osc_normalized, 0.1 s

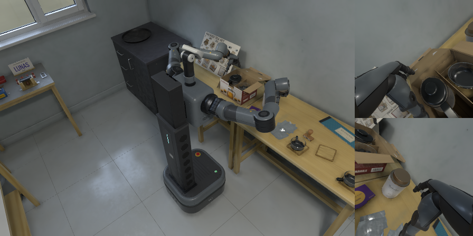R 538 -308 936, 2 -3 -100, 92 39 1, 71, tips 17 -13 122, 29 105 123, 6 44 75, -13 40 67. L 566 148 953, 0 1 -100, -99 11 0, 70, tips 17 13 122, 29 -104 124, 6 -43 75, -13 -40 66. Base. Camera -653 -1008 2055, 36 63 -69, 80 -58 -11

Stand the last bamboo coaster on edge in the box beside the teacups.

[-0.006, -0.159, -0.023, 0.001, -0.001, -0.017, -0.49, 0.000, 0.000, 0.000, 0.000, 0.000, 0.000, 0.000, 0.000, 0.000, 0.000, 0.000, 0.000, 0.000, 0.000, 0.000, 0.000, 0.000, 0.000, -0.45, 0.000, 0.000, 0.000, 0.000, 0.000, 0.000, 0.000, 0.000, 0.000, 0.000, 0.000, 0.000, 0.000, 0.000, 0.000]
